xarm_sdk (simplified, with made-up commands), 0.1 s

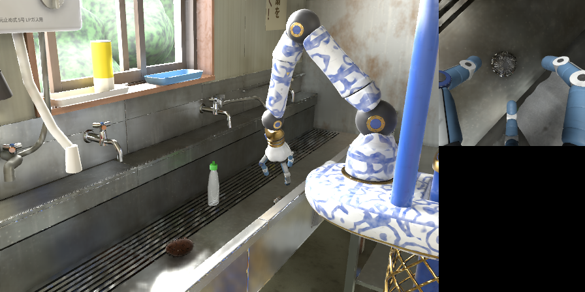R 399 -112 148, 3 -42 -91, -95 -31 11, 94, tips 0 -55 147, 47 27 147, -47 27 147. Camera -205 1181 716, 54 -78 -31, -82 -57 0
arm.set_servo_cartesian([399.2, -112.4, 148.3, 173.2, -23.7, -69.3])
arm.set_gripper_position(560)
arm.move_thumb(0.0, -55.2, 146.9)
arm.move_index(47.4, 27.1, 147.0)
arm.move_middle(-47.3, 27.1, 147.0)

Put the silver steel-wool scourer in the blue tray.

arm.set_servo_cartesian([392.7, -111.1, 108.6, 175.8, -19.6, -70.8])
arm.set_gripper_position(563)
arm.move_thumb(0.0, -55.6, 146.9)
arm.move_index(47.6, 27.3, 147.0)
arm.move_middle(-47.6, 27.3, 147.0)
